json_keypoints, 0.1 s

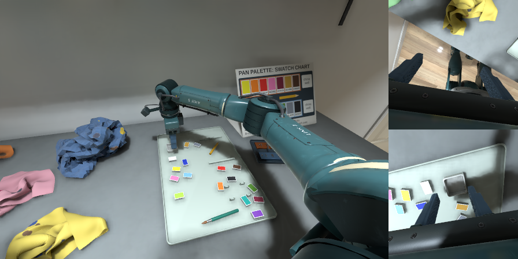R 587 -224 55, 0 -1 -100, 96 -28 0, 55. L 283 210 283, 0 0 -100, 0 -100 0, 110. Base. Head -30 36. Camera 105 -44 477, 70 -40 -59, -50 -87 0
{"right": {"points": [587.5, -223.2, 174.7, 551.4, -213.3, 54.7, 623.1, -234.4, 54.7]}, "left": {"points": [283.3, 209.9, 403.2, 283.6, 144.9, 283.2, 283.3, 274.9, 283.2]}, "base": [0.0, 0.0, 0.000], "head": [-0.523, 0.629]}

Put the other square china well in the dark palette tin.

{"right": {"points": [588.2, -222.8, 171.7, 552.2, -213.1, 51.7, 624.0, -233.9, 51.7]}, "left": {"points": [283.3, 210.0, 403.2, 283.6, 145.0, 283.2, 283.3, 275.0, 283.2]}}
